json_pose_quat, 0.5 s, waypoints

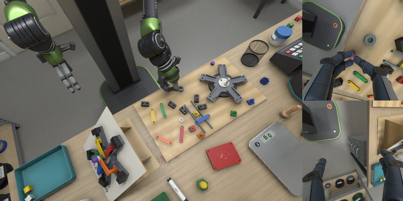R 191 -221 164, 29 0 -96, 96 0 29, 126, tips 0 -75 146, 12 74 147, -12 74 147. L 382 115 47, 0 0 -100, 93 38 0, 0, tips 0 9 145, 12 -9 147, -12 -5 145. Base. Camera 685 -86 697, -40 15 -90, 50 86 -8
{"right": {"position": [0.191, -0.221, 0.164], "rotation": [0.105, 0.700, 0.699, 0.106], "gripper": 0.126, "thumb": [0.000, -0.075, 0.146], "index": [0.012, 0.074, 0.147], "middle": [-0.012, 0.074, 0.147]}, "left": {"position": [0.382, 0.115, 0.047], "rotation": [0.000, 0.558, 0.830, 0.000], "gripper": 0.000, "thumb": [0.000, 0.009, 0.145], "index": [0.012, -0.009, 0.147], "middle": [-0.012, -0.005, 0.145]}, "base": [0.000, 0.000, 0.000]}

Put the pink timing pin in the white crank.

{"left": {"position": [0.386, 0.123, 0.080], "rotation": [0.000, 0.547, 0.837, 0.000], "thumb": [0.000, 0.007, 0.144], "index": [0.012, -0.004, 0.145]}}
